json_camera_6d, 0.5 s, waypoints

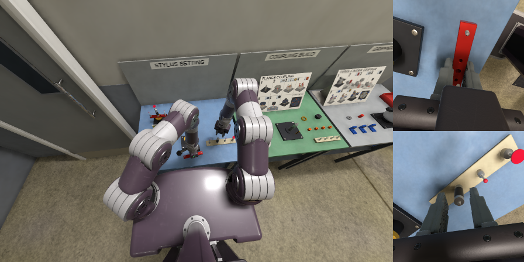R 170 22 941, 0 51 86, 92 33 -20, 36. L -24 165 908, 0 50 87, 25 84 -48, 20. Base. Camera 1789, 0 -50 -86
{"right": {"position": [0.170, 0.022, 0.941], "rotation": [0.388, -0.793, 0.470, 0.922, 0.333, -0.198], "gripper": 0.036}, "left": {"position": [-0.024, 0.165, 0.908], "rotation": [0.968, -0.220, 0.122, 0.252, 0.838, -0.484], "gripper": 0.020}, "base": [0.000, 0.000, 0.000]}

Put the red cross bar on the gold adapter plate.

{"right": {"position": [0.170, 0.022, 0.941], "rotation": [0.388, -0.793, 0.469, 0.922, 0.333, -0.199], "gripper": 0.036}, "left": {"position": [-0.030, 0.099, 0.892], "rotation": [0.979, -0.179, 0.100, 0.205, 0.848, -0.489], "gripper": 0.000}, "base": [0.000, 0.000, 0.000]}
